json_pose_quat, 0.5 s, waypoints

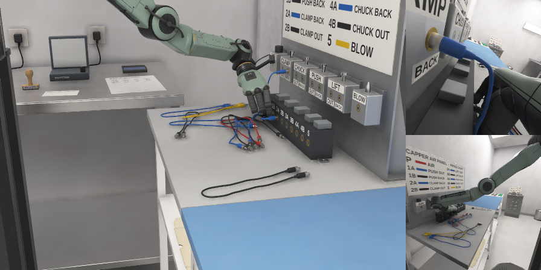R 691 112 33, 25 -26 -93, -19 -96 22, 8, tips 23 37 129, 24 76 131, 8 52 89, -13 48 80. Base. Camera 219 -1326 477, 17 93 -32, 98 -18 -1
{"arm": {"position": [0.691, 0.112, 0.033], "rotation": [0.124, 0.979, -0.081, 0.140], "gripper": 0.008, "thumb": [0.023, 0.037, 0.129], "index": [0.024, 0.076, 0.131], "middle": [0.008, 0.052, 0.089], "ring": [-0.013, 0.048, 0.080]}, "base": [0.000, 0.000, 0.000]}

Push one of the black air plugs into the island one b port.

{"arm": {"rotation": [0.124, 0.979, -0.083, 0.140], "thumb": [0.024, 0.036, 0.129], "index": [0.023, 0.076, 0.131], "middle": [0.007, 0.052, 0.089]}}
